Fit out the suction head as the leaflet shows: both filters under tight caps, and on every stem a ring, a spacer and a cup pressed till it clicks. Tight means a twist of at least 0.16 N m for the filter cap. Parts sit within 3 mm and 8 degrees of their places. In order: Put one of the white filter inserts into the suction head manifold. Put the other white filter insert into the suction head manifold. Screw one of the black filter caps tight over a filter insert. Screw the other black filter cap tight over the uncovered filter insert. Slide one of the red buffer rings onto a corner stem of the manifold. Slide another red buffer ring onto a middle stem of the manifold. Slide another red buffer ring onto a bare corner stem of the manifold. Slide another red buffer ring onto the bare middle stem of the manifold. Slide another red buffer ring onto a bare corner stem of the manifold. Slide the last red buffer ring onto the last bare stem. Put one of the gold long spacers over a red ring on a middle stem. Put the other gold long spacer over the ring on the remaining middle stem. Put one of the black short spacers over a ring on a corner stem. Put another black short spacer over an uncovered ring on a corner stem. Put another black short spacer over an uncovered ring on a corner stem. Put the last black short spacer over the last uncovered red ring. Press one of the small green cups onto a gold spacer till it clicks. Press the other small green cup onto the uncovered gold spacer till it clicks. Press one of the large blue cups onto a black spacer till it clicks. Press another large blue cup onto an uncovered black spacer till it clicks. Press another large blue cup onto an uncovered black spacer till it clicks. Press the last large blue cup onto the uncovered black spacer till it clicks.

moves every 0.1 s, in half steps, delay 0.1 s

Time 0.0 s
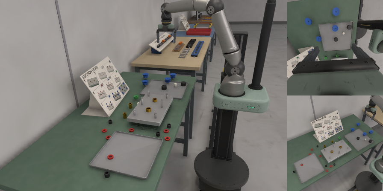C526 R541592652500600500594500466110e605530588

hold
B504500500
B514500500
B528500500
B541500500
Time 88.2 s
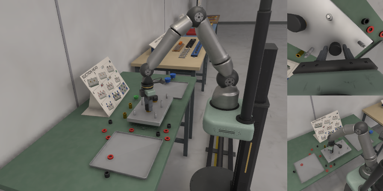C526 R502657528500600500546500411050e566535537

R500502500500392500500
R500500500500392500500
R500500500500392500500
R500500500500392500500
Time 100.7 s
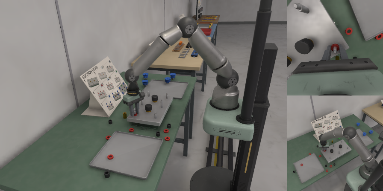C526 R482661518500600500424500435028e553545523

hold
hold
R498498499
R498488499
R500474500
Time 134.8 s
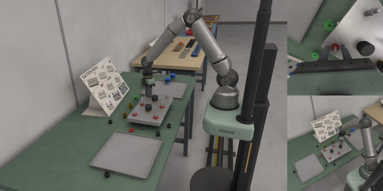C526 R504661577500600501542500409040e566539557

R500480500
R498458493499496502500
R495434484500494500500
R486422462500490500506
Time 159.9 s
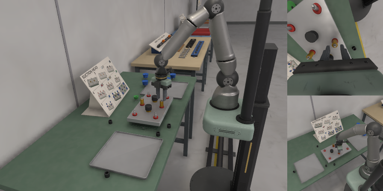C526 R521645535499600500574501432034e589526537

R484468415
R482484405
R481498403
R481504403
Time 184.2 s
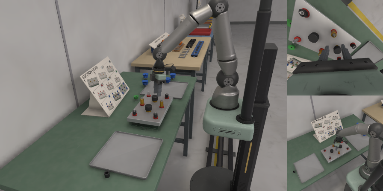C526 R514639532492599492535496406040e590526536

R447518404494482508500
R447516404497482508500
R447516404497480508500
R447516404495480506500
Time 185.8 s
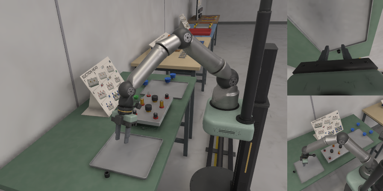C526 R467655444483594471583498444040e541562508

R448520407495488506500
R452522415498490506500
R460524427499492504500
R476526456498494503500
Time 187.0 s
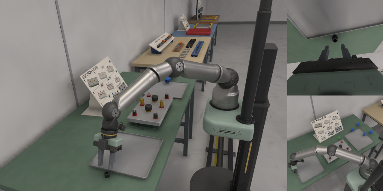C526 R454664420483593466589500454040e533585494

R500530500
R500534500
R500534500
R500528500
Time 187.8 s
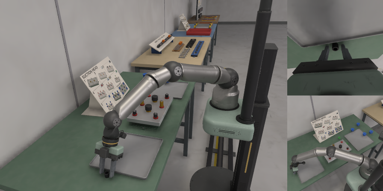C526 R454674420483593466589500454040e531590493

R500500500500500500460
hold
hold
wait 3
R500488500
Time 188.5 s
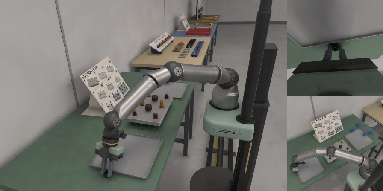C526 R454674420483593466589500454021e531590493

R502470501
R502442507
R505422516
R512414537
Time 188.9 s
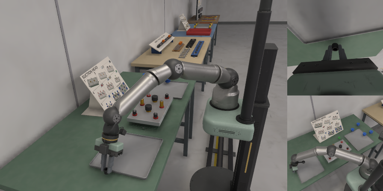C526 R454668421482593466589500454021e532586494

R517418556
R524436577
R531460591
R533478601
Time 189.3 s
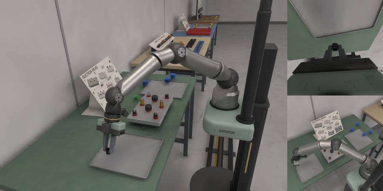C526 R459650435482592466589500454021e539564509

R534488604501500498500
R534494604
R534494604
R534494604
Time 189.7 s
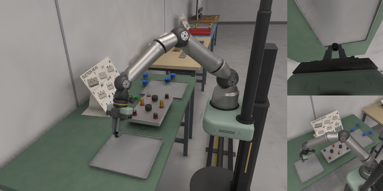C526 R465647455482593467589500454021e544554521

R532494603
R532494603
R534494604
R534494604
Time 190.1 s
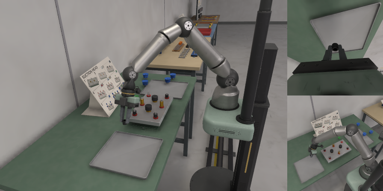C526 R473646478482593467589500454021e552546535

R534494604
R534494604
R534494604
R532494603
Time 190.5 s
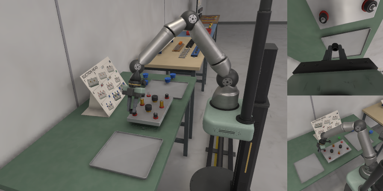C526 R480644501482593467589500454021e561540547

R532494603
R534494604
R534492604
R534494604
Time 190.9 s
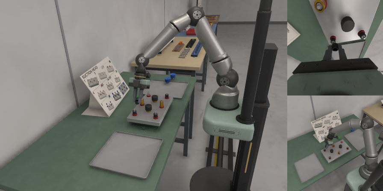C526 R487643524482593467589500454021e571537557

R532494603
R532494603
R534494604
R533496606
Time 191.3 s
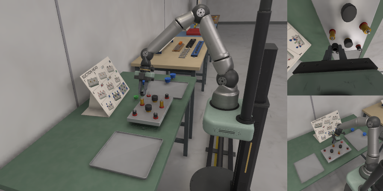C526 R494641547482593467589500454021e579535564

R532496603
R530502596
R528508582
R517516551
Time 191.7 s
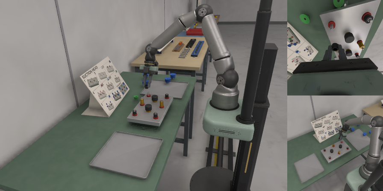C526 R501641570482593466589500454021e584536571

R505520519
R499516502
R500508500
hold
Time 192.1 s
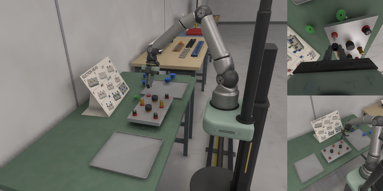C526 R503644576483593467589500454021e584538575

hold
hold
R498508499
R498518499
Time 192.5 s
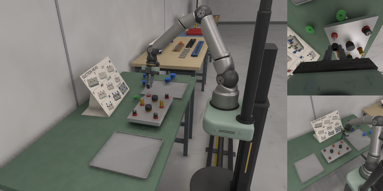C526 R504645577482593467589500454021e584538575

R498526499
R500532500e486510509
R500530500e487508507
R500524500e490508507
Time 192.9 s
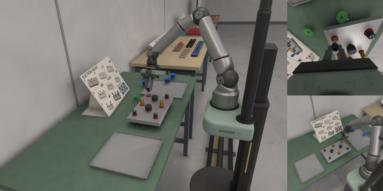C526 R503651576483593467589500454021e582540577

R500524500
R500524500
R500520500
R500514500
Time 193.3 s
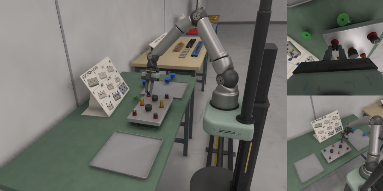C526 R503656576483593467589500454021e580542579

hold
hold
R500500500500500500515
R500500500500500500513
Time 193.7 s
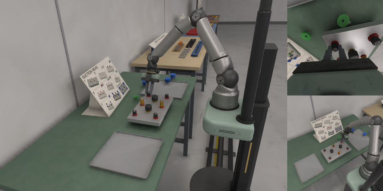C526 R503657576483593467589500454022e579542580

hold
hold
R500498500
R500488500
R499472502
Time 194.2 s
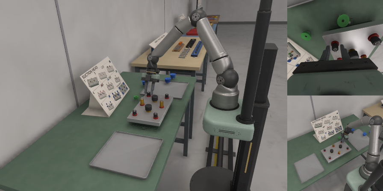C526 R503657576483593467589500454034e579542579

R495450506508504496500
R486438515516506489520
R467454527524508485500
R450488542528510483500
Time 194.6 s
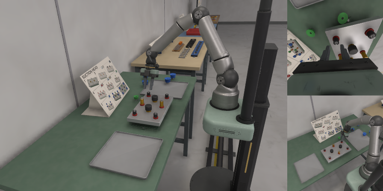C526 R502647578485595473588500452036e581538573

R437524550525510484500
R433550552521510486500
R438562551519508489500
R448562541517506491500
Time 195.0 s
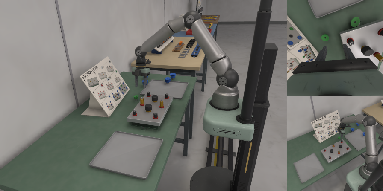C526 R487652589496600493583499445054e562548572

R470548523512504494500
R490532507
R500516503
R502510501
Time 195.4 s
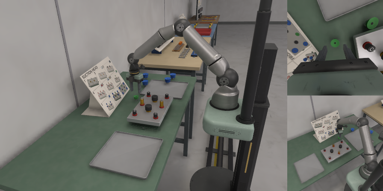C526 R482661594500600500582500443054e555554572

R500506500
hold
hold
R500508500
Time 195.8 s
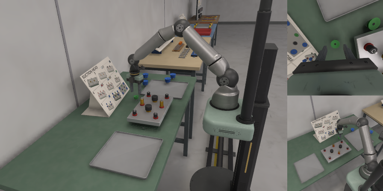C526 R482662594500600500582500443054e555554572

R500518500
R500528500
R500536500
R498534499
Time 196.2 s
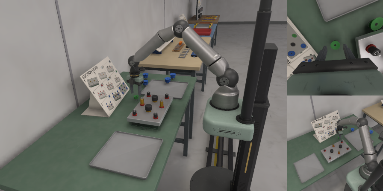C526 R482665594500600500582500443054e554555573

R498528499
R500518500
R502512501
R500506500
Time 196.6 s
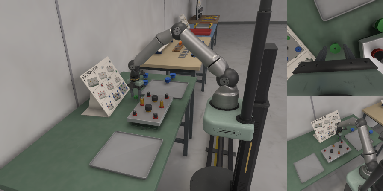C526 R482672594500600500582500443054e552558574

R500502500
R500500500500500500460
R500500500500500500460
R500500500500500500460
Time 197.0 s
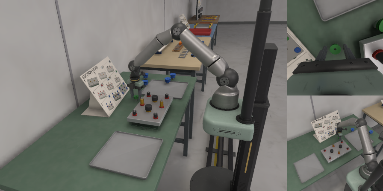C526 R482672594500600500582500443035e551559574

R500500500500500500490
R500500500500500500490
R500500500500500500490
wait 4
R501488498
R502472491
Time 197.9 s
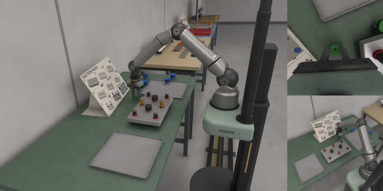C526 R482672594500600500582500443034e552558574

R506454469500496500500
R513442444500494500500
R519436426500494500500
R520436417500494500500
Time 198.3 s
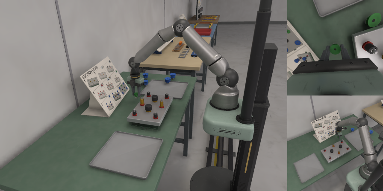C526 R484661585499600500584500445034e557549567

R520436415501494498500
R520436412500492497500
R520438412498494499500
R521440413500494500500
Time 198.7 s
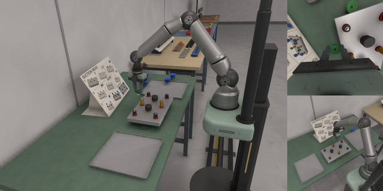C526 R488649568500600500586500449034e564541559

R520446415498494499500
R517458425498494499500
R510486454
R503508482500498500500
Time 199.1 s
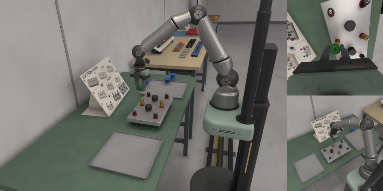C526 R492637550500600500588500453034e571534550

R500514497
R500508500
R500504500
hold
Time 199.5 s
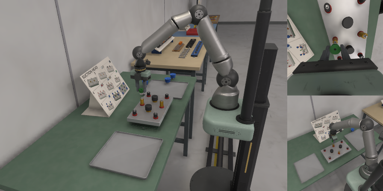C526 R493639548500600500589500454034e571535549

R500500500
hold
R500500500
R500508500
R500516500
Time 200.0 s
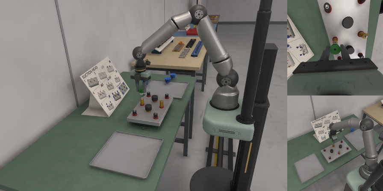C526 R493640548500600500589500453034e571535549

R500522500
R500524500
R500522500
R500520500
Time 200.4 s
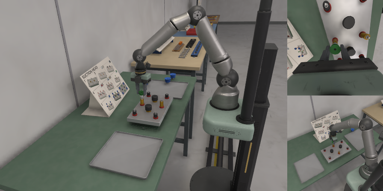C526 R493644548500600500589500453034e569536550

R500516500
R500512500
R500508500
hold
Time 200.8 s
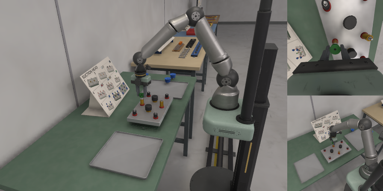C526 R493647548500600500589500454034e567537550

R500502500
R500498500
R500496500
hold
hold
R500500500
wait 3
R500500500500500500514
hold
hold
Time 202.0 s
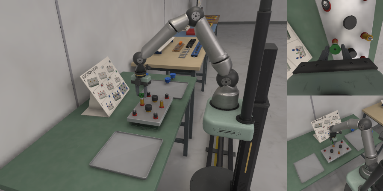C526 R493647548500600500589500453048e567537550

hold
R500496500
R500484500
R502470504500498500506
R509456514
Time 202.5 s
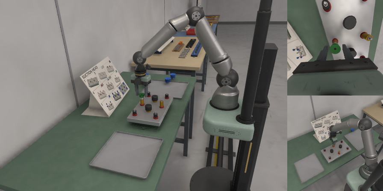C526 R493645548500600500589500453048e568536550

R520458530500496500500
R536480555500494500500
R548506575500492500500
R551522582500494500500
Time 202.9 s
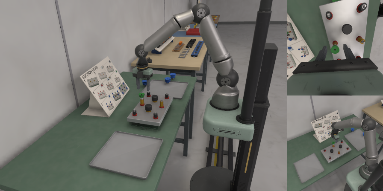C526 R497638555500600500590500456054e575533551

R549528580500494500500
R548532579500494500500
R549536578500494500500
R548544572501494498500
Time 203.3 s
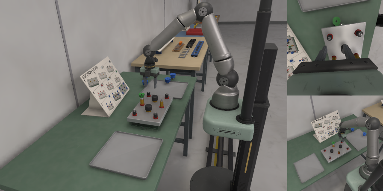C526 R510645575499600500592500461054e581532557

R540552563501494498500
R527560543500494500500
R515558524
R507540510
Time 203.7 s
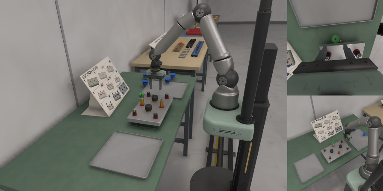C526 R517655586500600500594500465054e579535563

R502522504
R500510500
R498506499
hold
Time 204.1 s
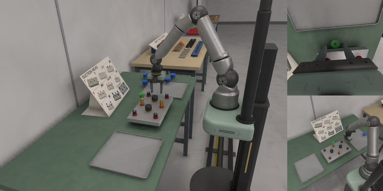C526 R517661587500600500594500465054e576537566

hold
hold
R501508498
R501516498
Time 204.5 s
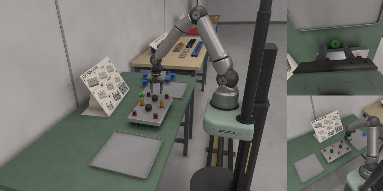C526 R517662587500600500594500465054e576537566

R498528499
R498536499500498500500
R501534498
R501526498
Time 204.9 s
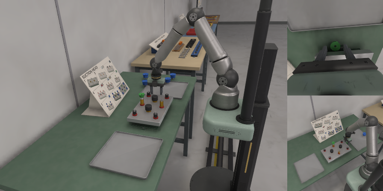C526 R517668587500600500594500466054e573539568

R500518500
R499514502
hold
hold
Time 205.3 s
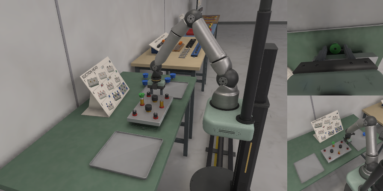C526 R517672587500600500594500466054e570542570

R500500500500500500460
R500500500500500500460
R500500500500500500460
R500500500500500500490
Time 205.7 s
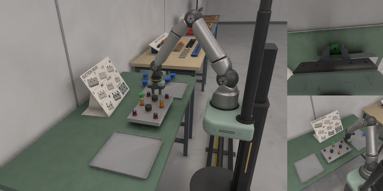C526 R517672587500600500594500466034e570542570

R500500500500500500490
R500500500500500500490
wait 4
R502496501
R502494504
R502490507
R502486507
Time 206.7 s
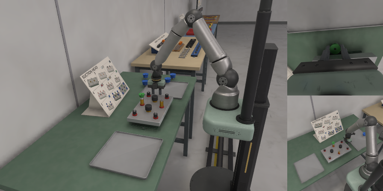C526 R518671588500600500594500466034e571541570

R502478504
R500468500
R500444500
R500420497500502500500
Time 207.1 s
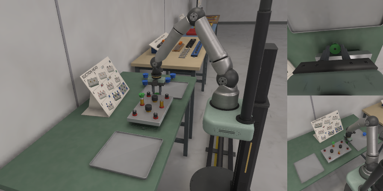C526 R518665588500600500594500466034e574539569

R503410477500504500500
R504412452500506500500
R504430425500508500500
R506450406498508499500
